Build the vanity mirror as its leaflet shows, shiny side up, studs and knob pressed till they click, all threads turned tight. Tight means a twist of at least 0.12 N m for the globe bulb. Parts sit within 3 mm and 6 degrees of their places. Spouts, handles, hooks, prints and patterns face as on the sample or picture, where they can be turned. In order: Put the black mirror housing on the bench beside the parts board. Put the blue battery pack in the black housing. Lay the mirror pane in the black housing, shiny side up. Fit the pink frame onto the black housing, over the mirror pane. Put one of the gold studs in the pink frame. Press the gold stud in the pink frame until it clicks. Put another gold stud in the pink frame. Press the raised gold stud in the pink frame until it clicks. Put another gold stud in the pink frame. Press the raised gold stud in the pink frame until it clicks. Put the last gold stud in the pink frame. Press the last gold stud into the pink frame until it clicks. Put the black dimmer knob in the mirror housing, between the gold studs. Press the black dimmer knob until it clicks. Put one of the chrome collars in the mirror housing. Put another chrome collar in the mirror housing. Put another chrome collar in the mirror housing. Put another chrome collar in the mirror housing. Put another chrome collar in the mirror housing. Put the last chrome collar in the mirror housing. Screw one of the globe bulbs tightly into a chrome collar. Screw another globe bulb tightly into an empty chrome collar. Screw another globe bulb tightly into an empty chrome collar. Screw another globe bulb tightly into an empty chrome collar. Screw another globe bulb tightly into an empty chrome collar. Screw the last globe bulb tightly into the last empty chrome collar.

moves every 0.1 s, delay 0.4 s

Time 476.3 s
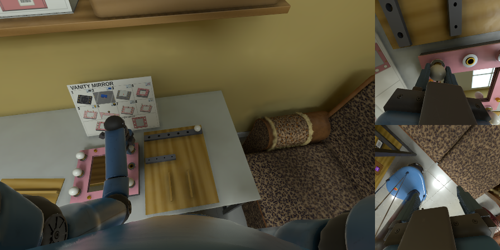C557 R628695225500600500590500456094e552653241 L427706344500600500462500408036e443651266

L501501500500517500500
hold
hold
L500499500
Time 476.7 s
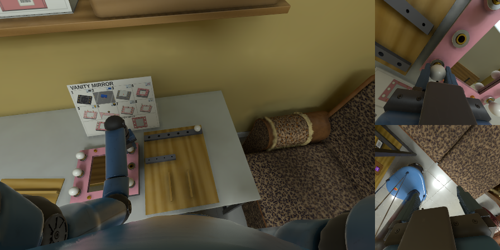C557 R628695225500600500590500456094e552653241 L427706344500600500413500451040e443651265

hold
hold
hold
L500500500500488500500
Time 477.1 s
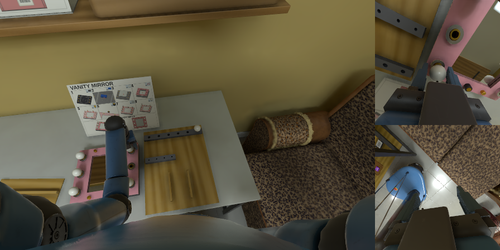C557 R628695225500600500590500456094e552653241 L427706343500600500408500460047e443651265

L500500500500473500500
L500500500500460500500
L500500500500451500500
L500500500500447500500
L500499500500447500500
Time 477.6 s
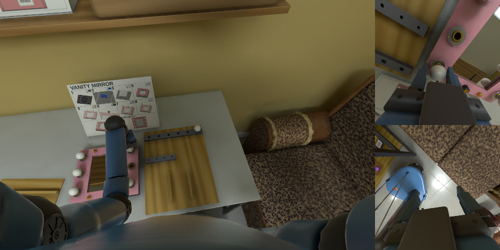C557 R628695225500600500590500456094e552653241 L427706343500600500418500443047e443651265

L500499500500447500500
L500500500500446500500
L500500500500446500500
L500500500500446500500
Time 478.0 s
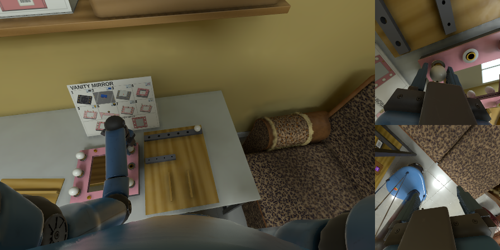C557 R628695225500600500590500456094e552653241 L427706344500600500472500404047e443651265

L500500500500446500500
L500500500500446500500
L500500500500446500500
L500500500500446500500
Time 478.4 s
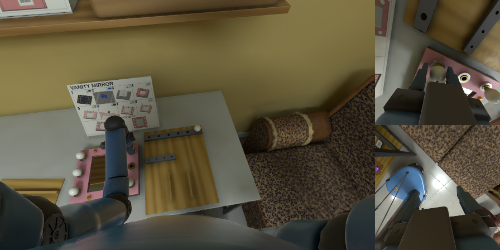C557 R628695225500600500590500456094e552653241 L427706344500600500551500414047e443651265

L500500500500447500500
L500499500500446500500
L500499500500446500500
L500500500500446500500
